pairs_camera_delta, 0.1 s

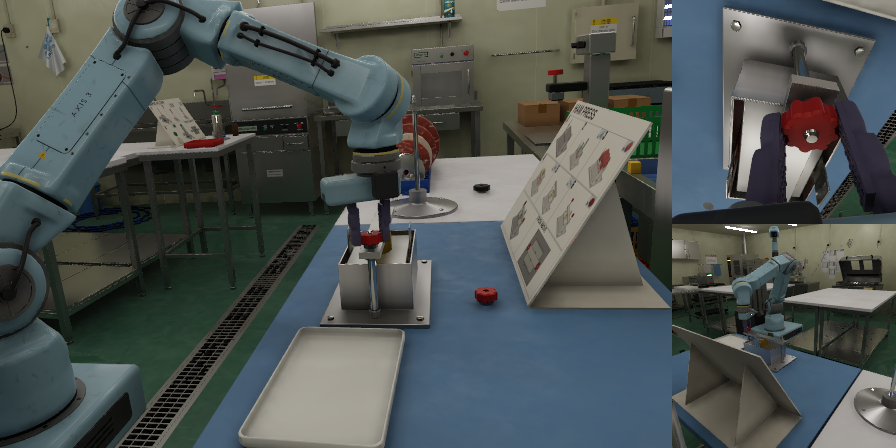R 63 13 795, 8 96 27, -97 14 -21, 31. Camera 364, -8 -96 -27

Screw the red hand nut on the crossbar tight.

position x=+0 y=+3 z=-7 rotation rx=+2.1 ry=+25.0 rz=+6.9 grip=-8
